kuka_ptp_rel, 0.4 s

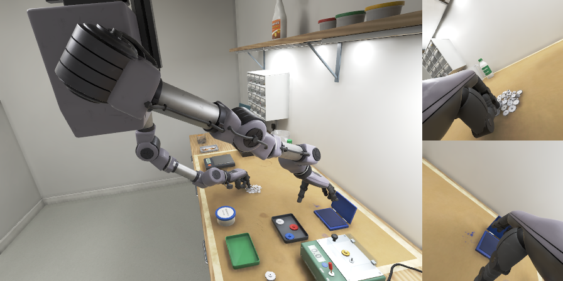R joints 50 -21 12 139 32 -139, 619 72 984, 0 0 -100, 100 0 0, 96, tips 15 -12 123, 26 105 124, 5 106 125, -16 106 122, -40 102 103. L joints -13 10 63 -118 -22 147, 426 334 914, 48 14 -87, -76 -44 -49, 0, tips 21 -44 80, 20 -48 125, 5 -44 74, -11 -40 66, -27 -38 59. Torso joints 726. Base. Camera 167 -636 1545, 9 93 -35, 99 -14 -10

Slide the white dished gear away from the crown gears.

R: PTP_REL {A1 -0.44, A2 0.01, A3 0.86, A4 0.35, A5 0.29, A6 -0.59}
L: PTP_REL {A1 -2.87, A2 0.45, A3 2.29, A4 -0.25, A5 -0.51, A6 0.95}
